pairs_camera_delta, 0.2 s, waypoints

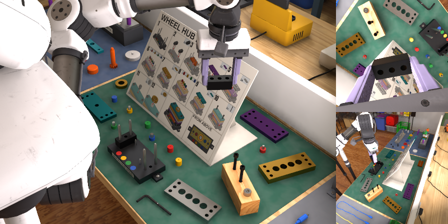R 120 -78 1116, -1 77 64, -100 4 -6, 58. Base. Camera 1861, 0 -77 -64

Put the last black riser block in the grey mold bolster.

position x=+0 y=-1 z=+0 rotation rx=-0.1 ry=+0.0 rz=+0.0 grip=-10 | base forward=-8 left=-15 turn_left=+0.0
